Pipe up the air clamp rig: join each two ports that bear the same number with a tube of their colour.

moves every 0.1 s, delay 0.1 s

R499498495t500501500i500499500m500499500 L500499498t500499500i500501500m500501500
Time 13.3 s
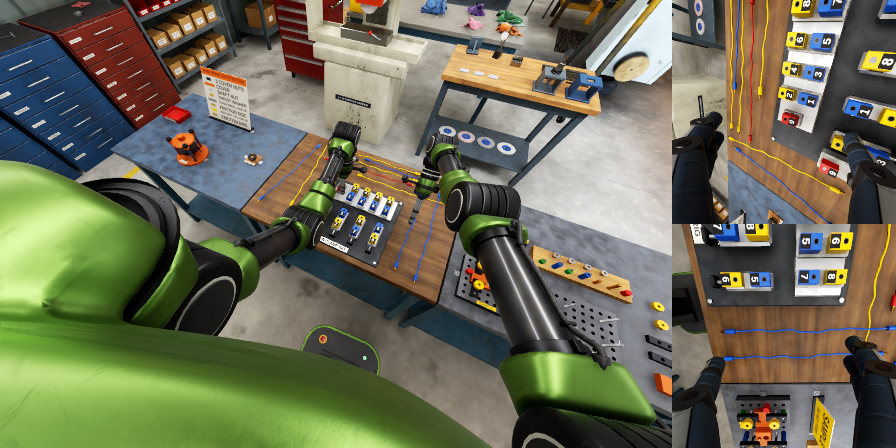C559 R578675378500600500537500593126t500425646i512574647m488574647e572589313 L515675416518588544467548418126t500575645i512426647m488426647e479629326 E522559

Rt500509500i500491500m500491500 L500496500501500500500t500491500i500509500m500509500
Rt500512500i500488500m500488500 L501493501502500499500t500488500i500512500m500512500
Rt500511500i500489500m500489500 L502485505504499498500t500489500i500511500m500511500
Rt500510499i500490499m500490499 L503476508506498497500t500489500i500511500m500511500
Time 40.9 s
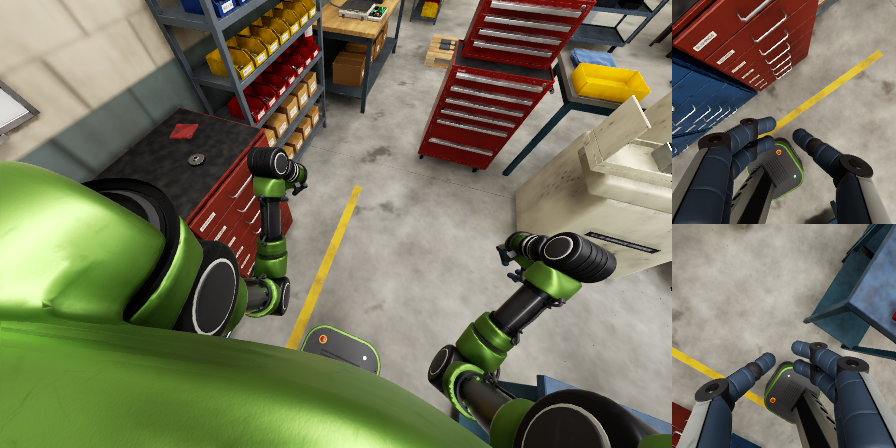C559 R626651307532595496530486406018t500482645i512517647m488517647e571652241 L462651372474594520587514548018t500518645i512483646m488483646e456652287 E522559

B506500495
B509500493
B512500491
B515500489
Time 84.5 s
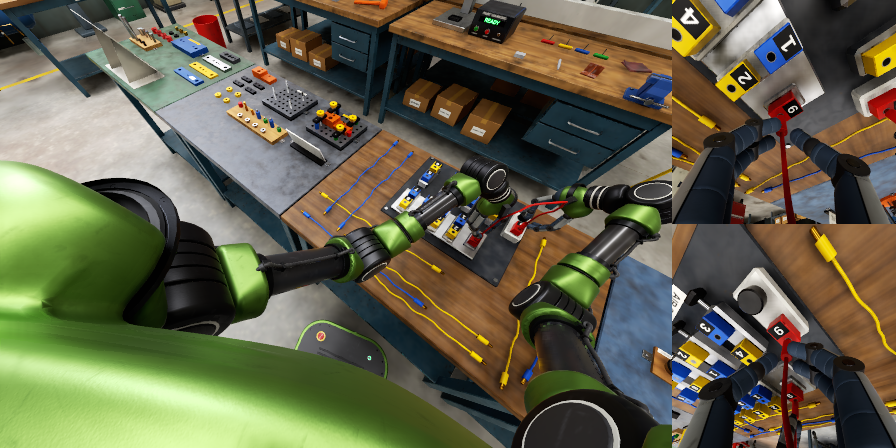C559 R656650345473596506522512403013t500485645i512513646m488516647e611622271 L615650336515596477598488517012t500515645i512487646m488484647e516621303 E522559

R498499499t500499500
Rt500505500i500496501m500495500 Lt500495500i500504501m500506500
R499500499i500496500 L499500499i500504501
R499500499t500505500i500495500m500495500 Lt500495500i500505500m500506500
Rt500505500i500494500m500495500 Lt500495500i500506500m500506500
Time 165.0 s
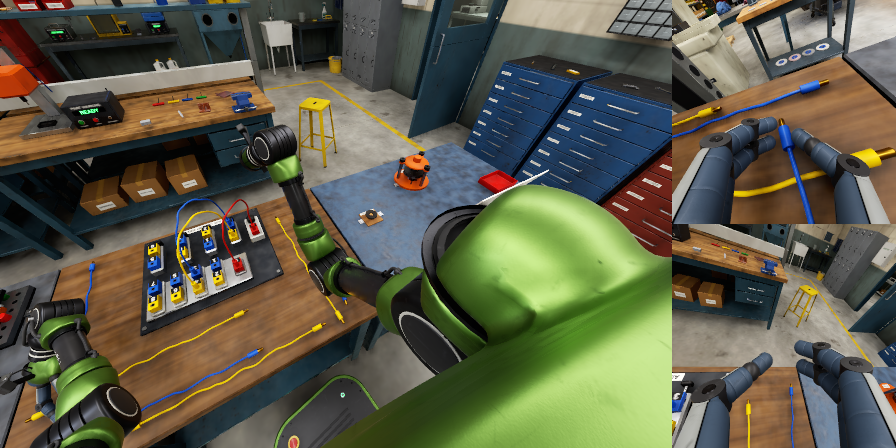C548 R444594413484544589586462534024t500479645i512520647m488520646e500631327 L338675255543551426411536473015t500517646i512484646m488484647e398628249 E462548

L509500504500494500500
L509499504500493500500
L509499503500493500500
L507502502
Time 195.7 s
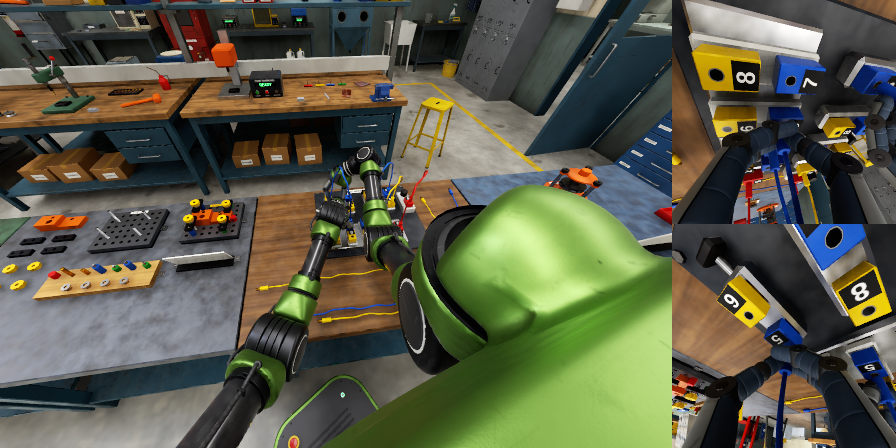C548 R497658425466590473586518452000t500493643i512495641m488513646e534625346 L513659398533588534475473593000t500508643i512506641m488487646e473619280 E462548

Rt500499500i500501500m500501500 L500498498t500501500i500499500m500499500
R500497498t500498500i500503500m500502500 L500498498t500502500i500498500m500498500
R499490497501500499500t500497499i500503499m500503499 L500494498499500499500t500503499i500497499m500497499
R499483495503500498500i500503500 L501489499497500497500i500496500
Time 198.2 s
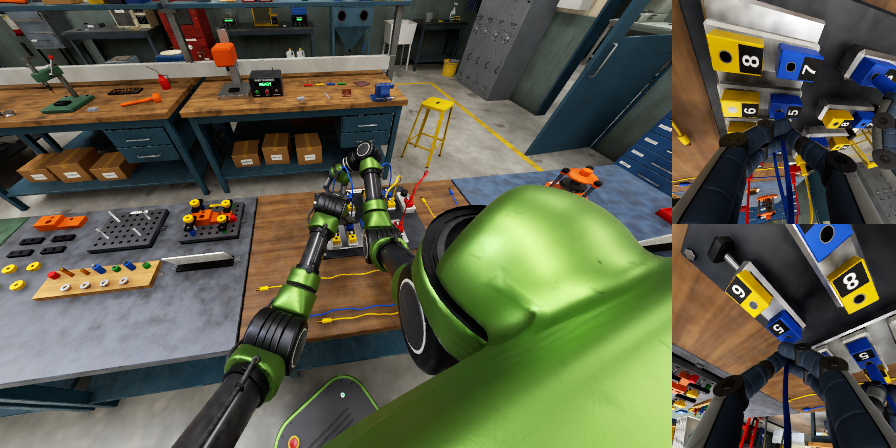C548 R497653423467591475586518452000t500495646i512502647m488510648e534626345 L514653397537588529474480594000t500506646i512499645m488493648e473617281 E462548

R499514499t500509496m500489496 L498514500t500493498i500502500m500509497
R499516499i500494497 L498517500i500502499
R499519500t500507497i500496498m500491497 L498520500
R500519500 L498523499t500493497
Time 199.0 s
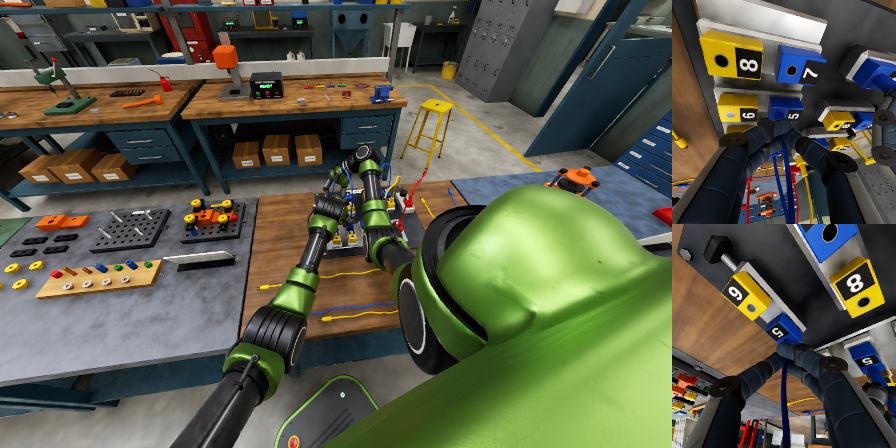C548 R497656426467591476586518452000t500493645i512501646m488507647e534626348 L514656400539587531473478594000t500507646i512499645m488495647e473616285 E462548

hold
hold
hold
R500512499499500499500t500506499i500499499m500494498 L499513499498500501500t500494498i500499500m500504498
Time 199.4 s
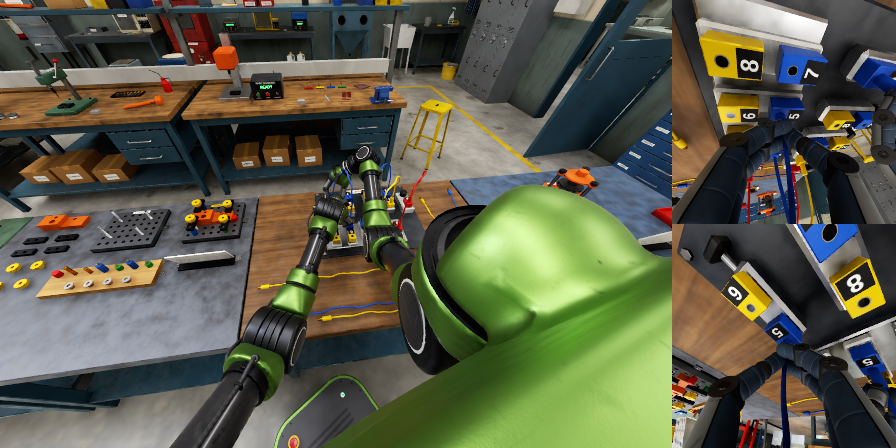C548 R497656427467591477586519452000t500493645i512501646m488507647e534626349 L514656401539586532473477594000t500508645i512500645m488496647e472617286 E462548

R500498498500500500500t500498500i500507500m500502499 L499499498500500500500t500501499i500492501m500496499
R500495498t500490501i500516501m500510500 L499495498t500510500i500483502m500487500
R500495498t500487501i500518501m500513500 Lt500513501i500481502m500485500
Rt500487501m500513500 Lt500514501i500480502m500485500
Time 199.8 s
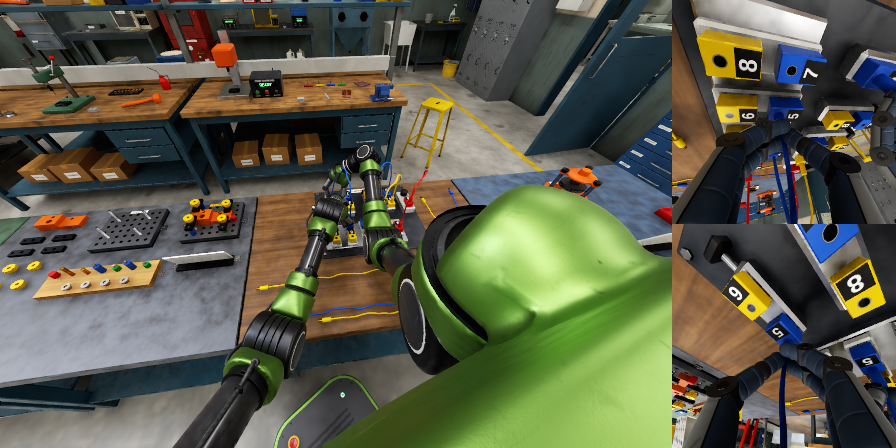C548 R496655424467591476586519452000t500492645i512504646m488508647e534627345 L514655398540586532473477594000t500508645i512498644m488494646e472619281 E462548

R500493495t500493500m500509500 L501494494t500507500i500483502m500488500
R502492497t500498500m500503500 L499493494t500502500i500495501m500496500
R504490501m500499500 L496490495i500501500m500500501
R509481506 L491482493500499499500m500502500
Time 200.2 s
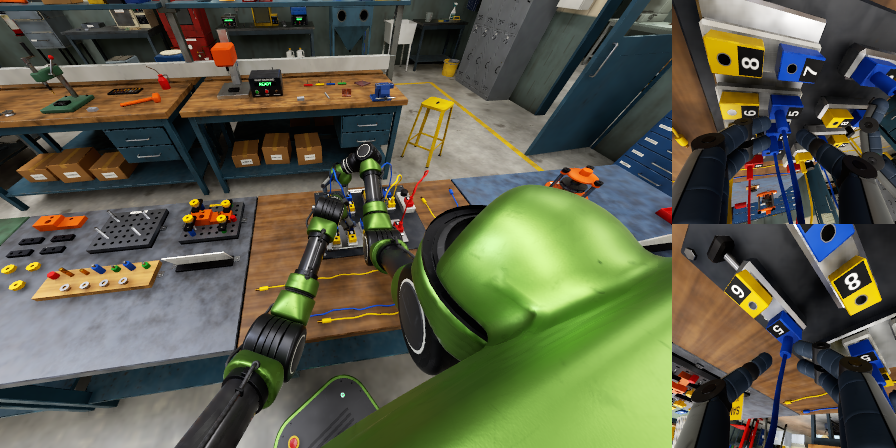C548 R497654423467591476586519452025t500478646i512520647m488521647e534627344 L514654396539586532473477594027t500522645i512477647m488478646e472620279 E462548

R513471509501501499500m500499500 L486473490500498498500
R519459510502502498500 L483467486501495494500m500501500
R524452509503503497500 L482465484502492490500
R526451505505505496500 L483472484504487483500
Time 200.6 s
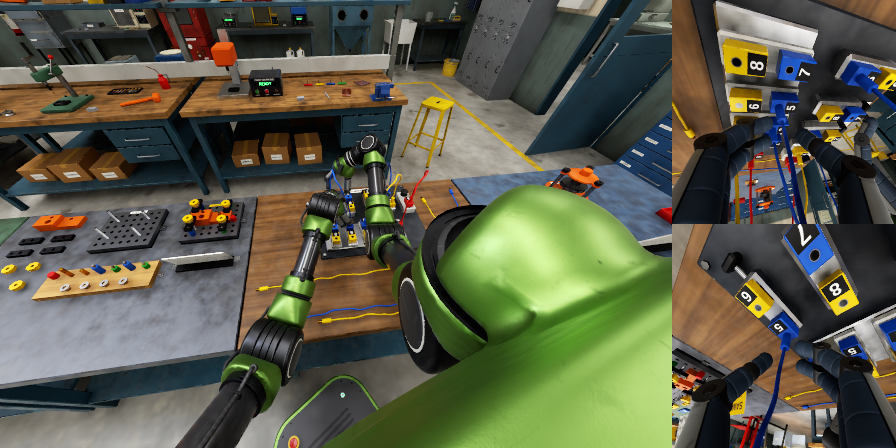C548 R501646426467592477586519452024t500479646i512520647m488520646e536623346 L510646394540585533470478593024t500521646i512480646m488480646e470623277 E462548

R527454501506507495500 L484480486505483477500
R526458496507509494500 L486487488506480473500
R525461492507510493500 L487489489507480470500
R523464489508511493500 L487489489507480469500
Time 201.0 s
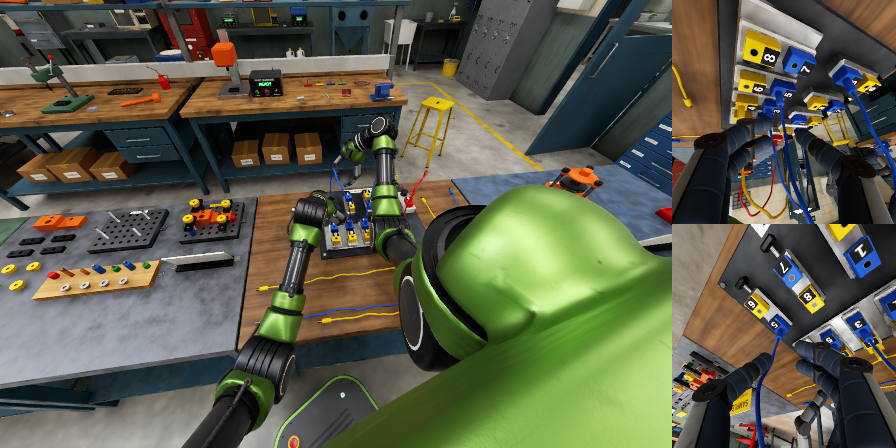C548 R509631428471595485583517447024t500479646i512520647m488520646e539620349 L505639390552573545450482585024t500521646i512480646m488480647e466631270 E462548

R522466486508511494500 L485488487508481468500
R520469483508511494500 L483487486508481468500
R519471479508512495500 L482486484509482468500
R518474476508512495500 L481485482509482468500
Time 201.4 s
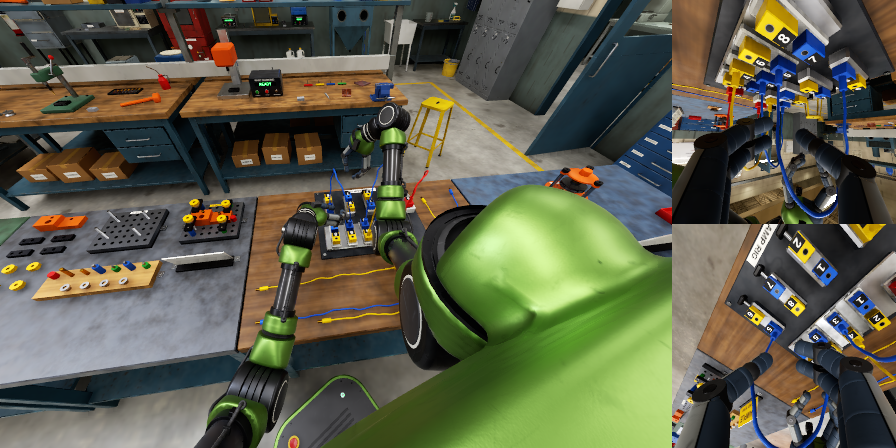C548 R517619424477597498577517438024t500479646i512520647m488520646e541622348 L500634387561548563429497570024t500521646i512480646m488480647e462640260 E462548

R516477474508512495500 L480485481509483468500
R514480471507512495500 L478485479508483467500
R512484468507511495500 L476486478508483467500
R509488465507511495500 L474487477508483467500
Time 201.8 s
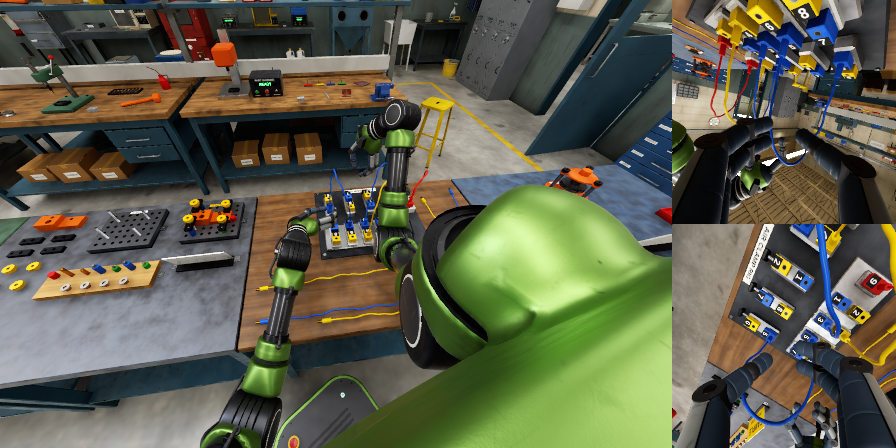C548 R522612418482598508570519431024t500479646i512520647m488520646e542627344 L495630383560522577420516557024t500521646i512480646m488480647e459647249 E462548

R508492463507510494500 L472489476509483467500
R506496460507510494500 L471491475509482467500
R504499460506509494500 L471493476509483469500
R502500470504507496500 L479495482507487478500
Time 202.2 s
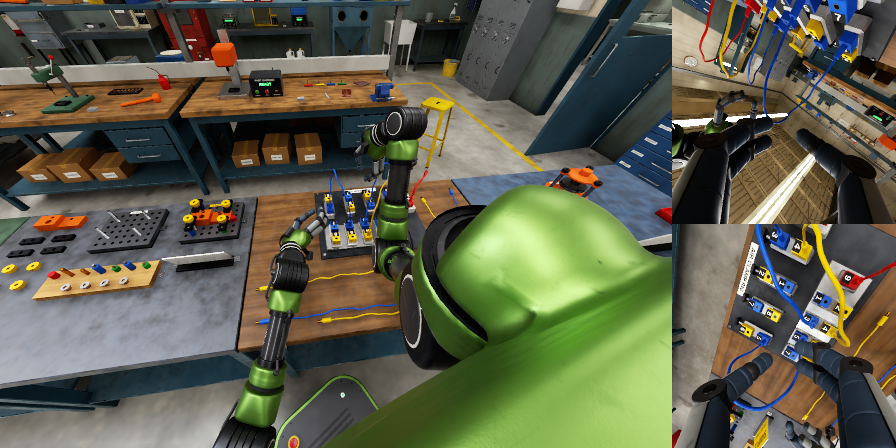C548 R526609406490598519561521424024t500479646i512520647m488520646e540632339 L485625375544491590422545543024t500521646i512480646m488480647e457652238 E462548

R501500483 L488497489504493488500
hold
hold
hold
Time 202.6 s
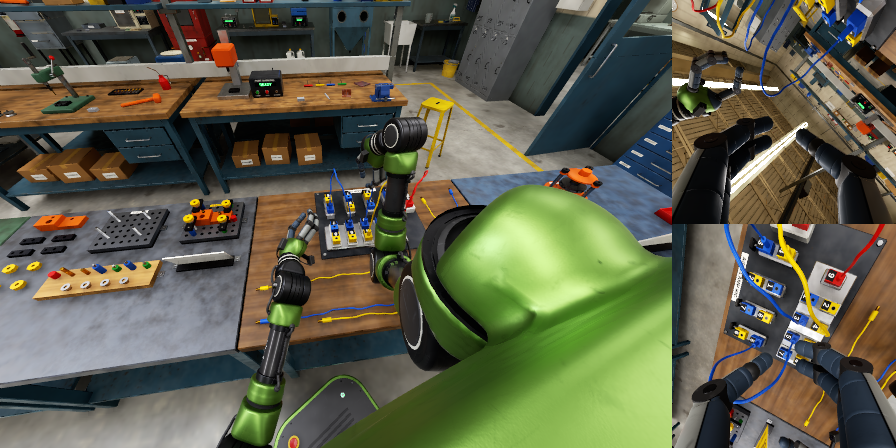C548 R527609399495597523557522421024t500479646i512520647m488520646e539636335 L479623371531479593427557537024t500521646i512480646m488480647e457653233 E462548

hold
R501502484502502498500 L489498491503494490500
R502506471503505496500 L479498483506488480500
R503511461503506494500 L471497477509483472500
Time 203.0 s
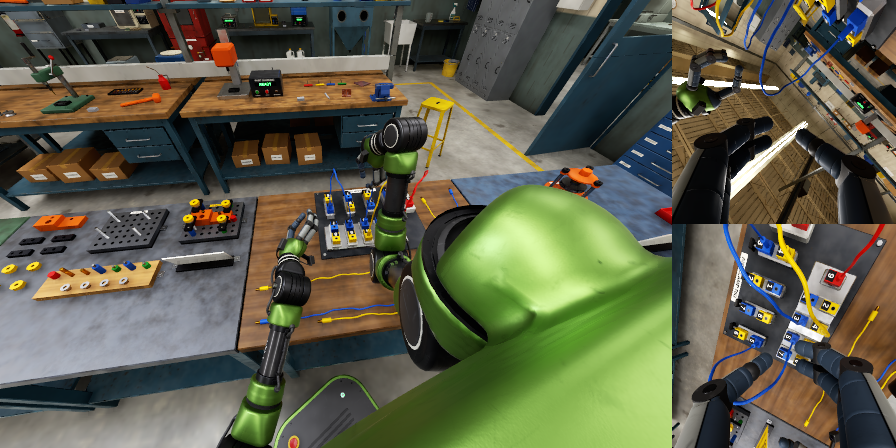C548 R527609398496597524557522421024t500479646i512520647m488520646e539636334 L478623370529478593428559537024t500521646i512480646m488480647e456654232 E462548

R504515459502507494500 L469496475511482470500
R506519461501506493500 L468496476512481469500
R508522465500506493500 L468498477512481469500
R510525468498505492500 L470499478512481469500
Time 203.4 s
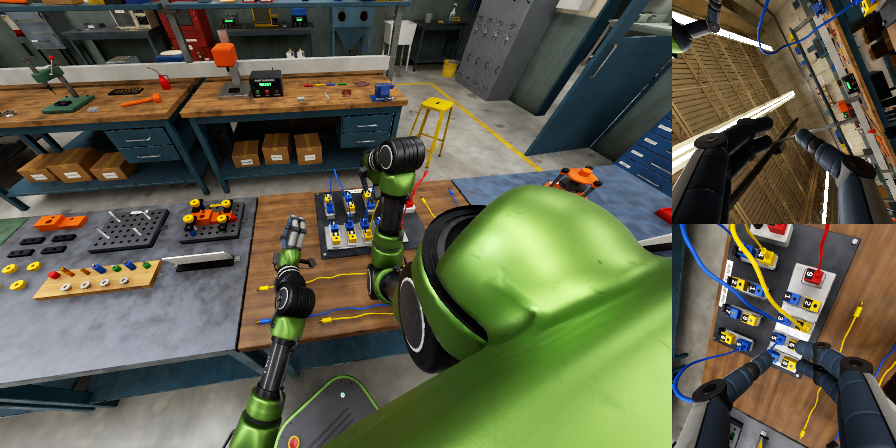C548 R528613388503596527553521418024t500479646i512520647m488520646e537643325 L470622364505464593441574532024t500521646i512480646m488480647e456655226 E462548

R511527471497504491500 L471500478512481469500
R512530473496502491500 L473501478512480470500
R512532475495501490500 L474502478513480470500
R512533477494501490500 L476504478513479471500
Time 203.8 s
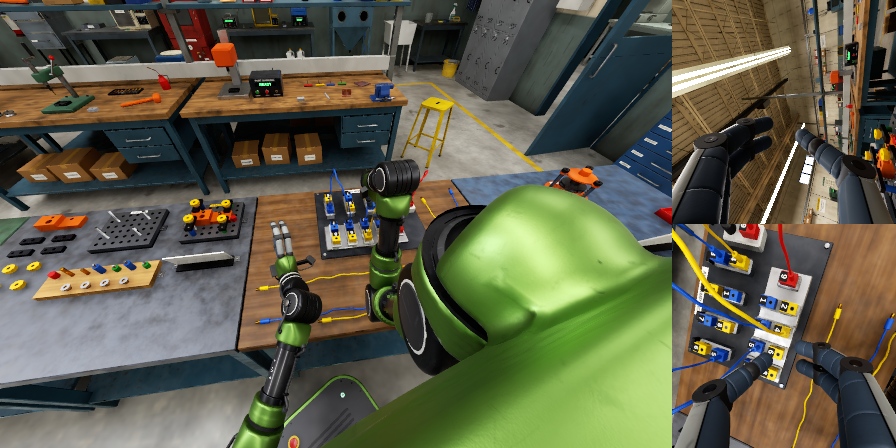C548 R532623377514596524550514414024t500479646i512520647m488520646e536650312 L458622356467457584466588532024t500521646i512480646m488480647e456655225 E462548

R512534479494501489500 L476505479514479471500
R512532480494501490500 L477504479514479471500
R512530481494500490500 L476504480515479472500
R512528482495500490500 L476504480515479472500
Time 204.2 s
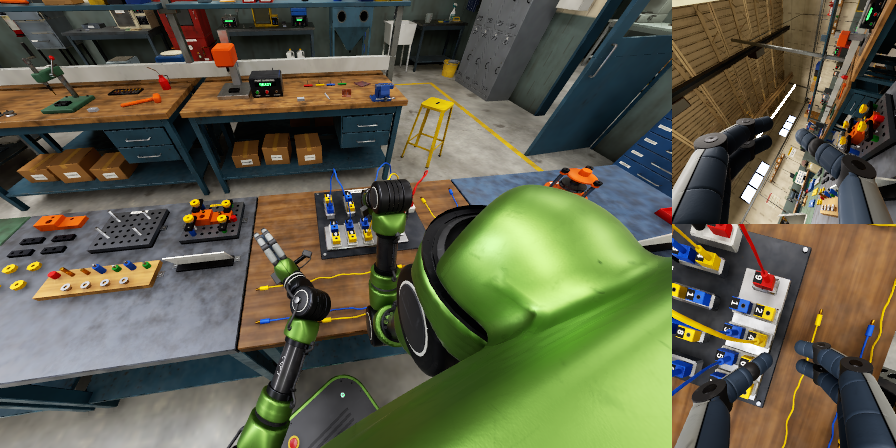C548 R537634370525595517550502413024t500479646i512520647m488520646e536654299 L449623349435461566487591540024t500521646i512480646m488480647e458655228 E462548

R511526483495500491500 L477504481516478473500
R510524485496500491500 L477504482516478473500
R509522486496499492500 L478504483517478473500
R509521488497499492500 L478504485517479473500
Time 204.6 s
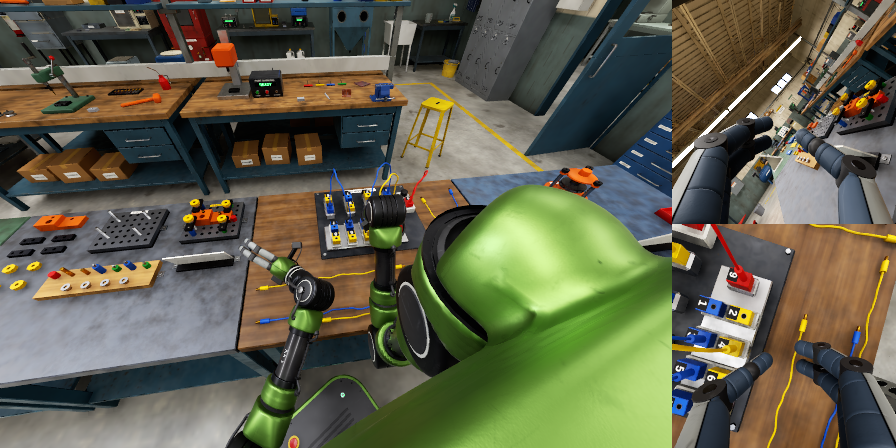C548 R541643364535593512550492413024t500479646i512520647m488520646e536656288 L441625343412476541503584555024t500521646i512480646m488480647e460653234 E462548

R509519488498499492500 L479503486517479474500
R508518489499499492500 L480503488517479474500
R507517490499499493500 L481502490517478474500
R507516491499499493500 L482502492518478474500
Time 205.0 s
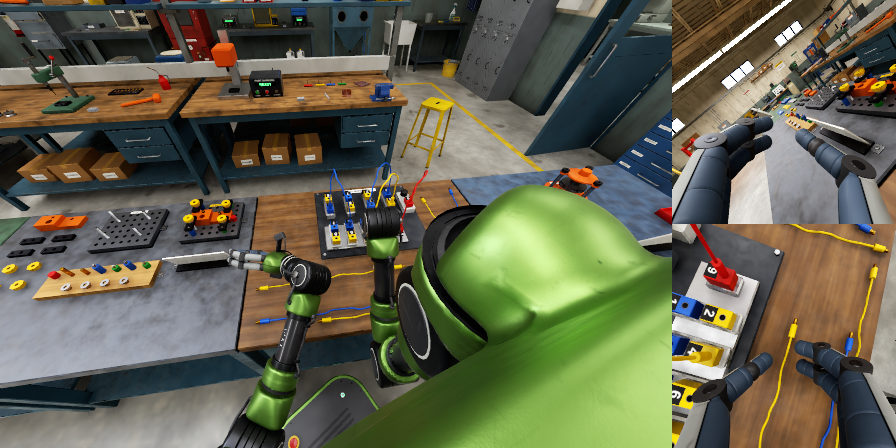C548 R544650361544589509549485414024t500479646i512520647m488520646e537657279 L433627338401499516511569571024t500521646i512480646m488480647e462650241 E462548

R507516492499499493500 L485501493518478475500
R507515491499499493500 L487501494517478476500
R507514492499499493500 L490500494516480478500
R506511493499499494500 L493499495513484483500
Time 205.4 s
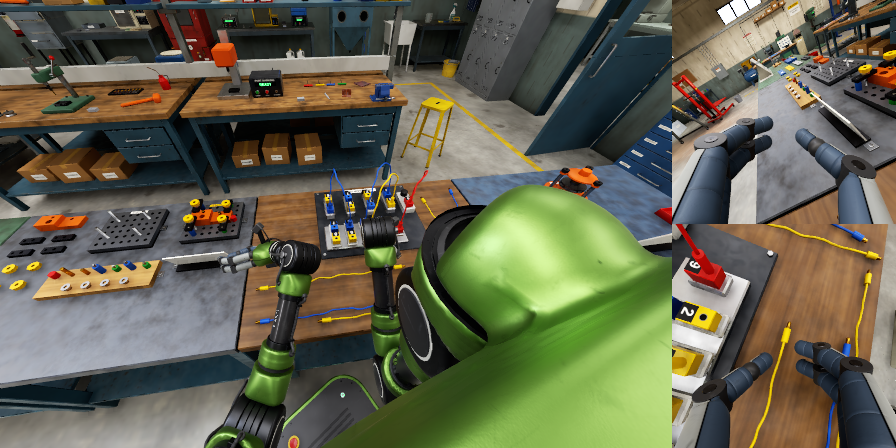C548 R546655358551586509549480415024t500479646i512520647m488520646e538657271 L428629335404526494508550586024t500521646i512480646m488480647e461646250 E462548

R504508494 L496499496509488488500
R502503496500500498500 L498500497505493493500
hold
R500500498
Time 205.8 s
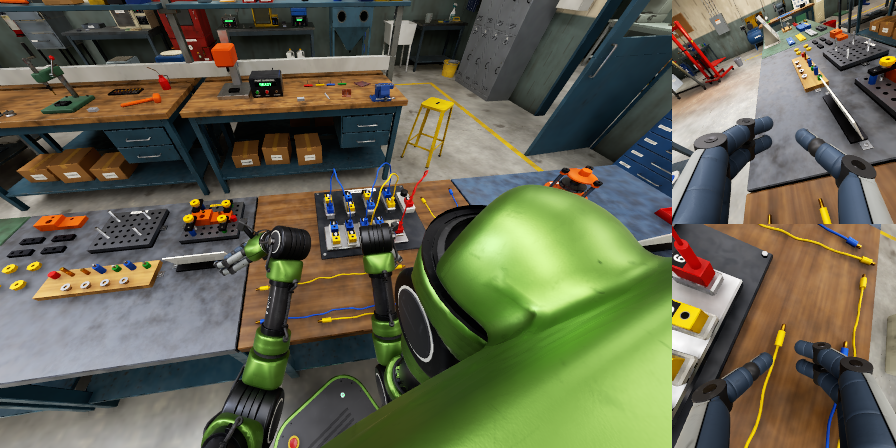C548 R548658357555583508549476416024t500479646i512520647m488520646e539657267 L426629334411543483501539592024t500521646i512480646m488480647e461644255 E462548

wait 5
R500500499
hold
hold
hold
B499499500
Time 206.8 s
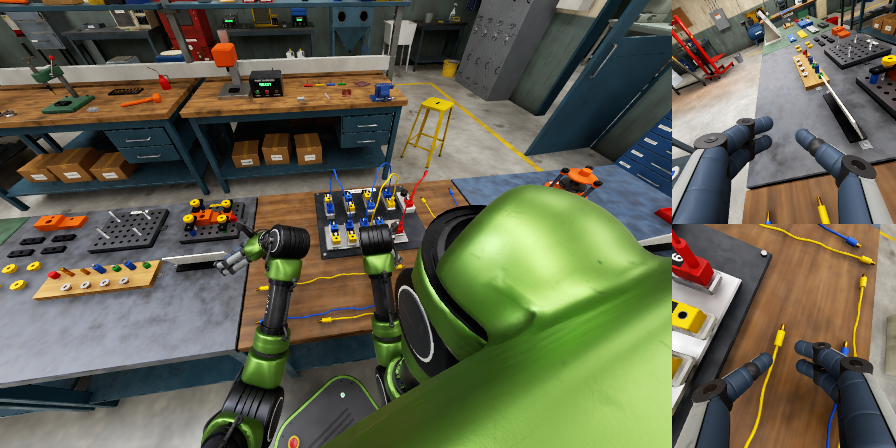C548 R548659357555583508548476416024t500479646i512520647m488520646e539657267 L426629334412544483501538592024t500521646i512480646m488480647e461644255 E462548

B495492500
B489480500
L503498499 B484471500
B484473499
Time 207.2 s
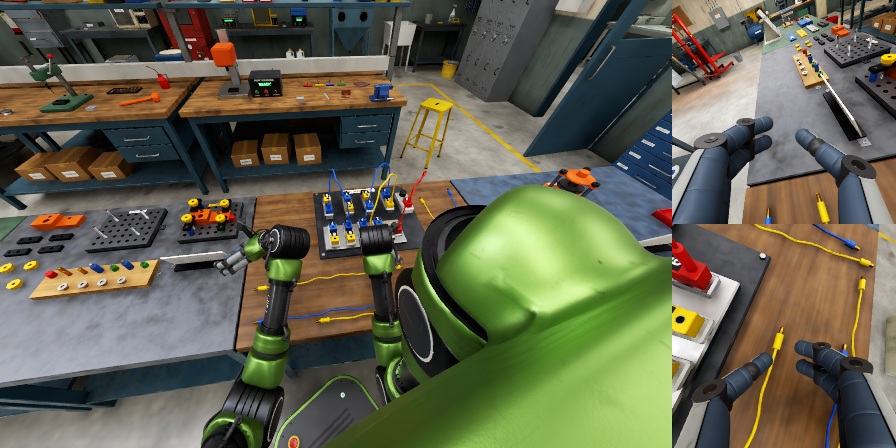C548 R550658357556583508548476416024t500479646i512520647m488520646e542657267 L427630334412545483501538593024t500521646i512480646m488480647e463644256 E462548

B490484499
hold
hold
hold
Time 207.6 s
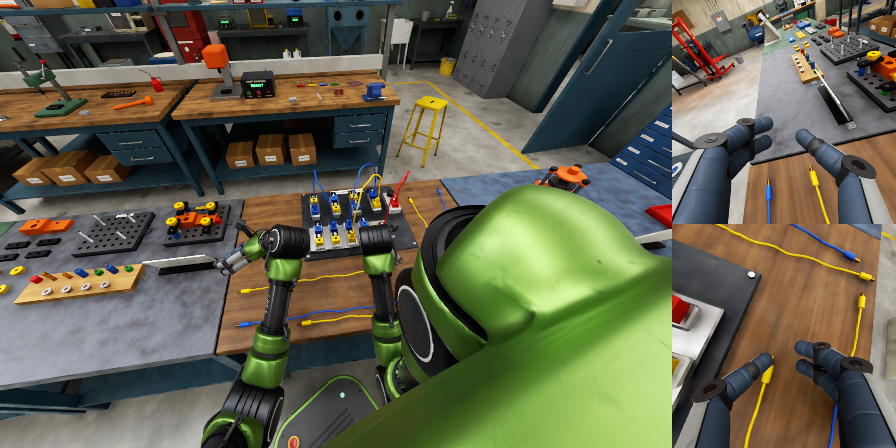C548 R546659356554584508549477416024t500479646i512520647m488520646e536657266 L425629334411543483501538592024t500521646i512480646m488480647e457644255 E462548

hold
hold
hold
hold
